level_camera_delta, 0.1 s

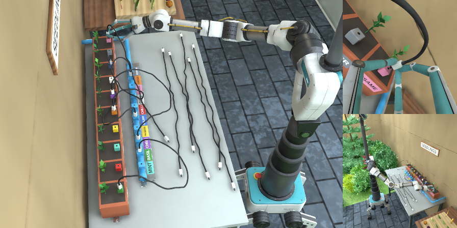R -329 1333 1595, -95 30 -2, -17 -48 86, 12, tips 0 -13 198, -9 6 192, -13 3 198. Base. Camera 2294, 0 78 62, 100 0 0

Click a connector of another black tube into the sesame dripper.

R499507499500500500533t500534485i482478485m543480477 B500500500
